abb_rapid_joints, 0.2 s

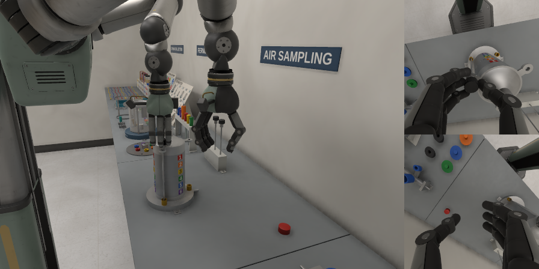R joints 120 55 -120 131 -76 10 28, 411 -261 296, 1 0 -100, -70 71 -1, 42, tips 0 -31 145, 23 29 147, 0 29 147, -23 28 146. L joints 109 -4 -106 120 -66 8 109, 308 -63 250, 0 1 -100, 25 97 1, 21, tips 0 20 144, 23 -10 144, 0 -19 146, -23 -9 144. Torso joints 855. Base. Camera 152 -817 527, 34 88 -32, 93 -36 2
T_ROB_R: MoveAbsJ [120.4,54.6,-119.6,130.8,-75.7,9.6,28.3], vmax, fine, tool0;
T_ROB_R: g_MoveTo 41.9;
T_ROB_R: Set_thumb [0.0,-30.7,144.9];
T_ROB_R: Set_index [23.0,28.5,146.8];
T_ROB_R: Set_middle [0.0,28.9,146.7];
T_ROB_R: Set_ring [-23.0,28.4,146.4];
T_ROB_L: MoveAbsJ [108.8,-4.3,-106.3,120.3,-65.8,7.9,109.2], vmax, fine, tool0;
T_ROB_L: g_MoveTo 20.6;
T_ROB_L: Set_thumb [0.0,19.5,144.2];
T_ROB_L: Set_index [23.0,-10.2,143.9];
T_ROB_L: Set_middle [0.0,-18.7,146.5];
T_ROB_L: Set_ring [-23.0,-9.0,144.0];
Set_torso [854.7];
Set_base [0.0,0.0,0.0];

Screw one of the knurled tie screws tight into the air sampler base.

T_ROB_R: MoveAbsJ [120.5,54.9,-119.6,130.8,-75.8,9.6,28.0], vmax, fine, tool0;
T_ROB_R: g_MoveTo 42.3;
T_ROB_R: Set_thumb [0.0,-30.9,144.9];
T_ROB_R: Set_index [23.0,28.9,146.9];
T_ROB_R: Set_middle [0.0,28.7,147.1];
T_ROB_R: Set_ring [-23.0,28.6,146.4];
T_ROB_L: MoveAbsJ [110.8,-5.0,-107.8,120.0,-62.8,8.8,81.9], vmax, fine, tool0;
T_ROB_L: g_MoveTo 5.6;
T_ROB_L: Set_thumb [0.0,-3.5,134.2];
T_ROB_L: Set_index [23.0,-4.8,141.4];
T_ROB_L: Set_middle [0.0,-3.7,141.5];
T_ROB_L: Set_ring [-23.0,-3.6,141.5];
Set_base [0.0,0.1,0.0];
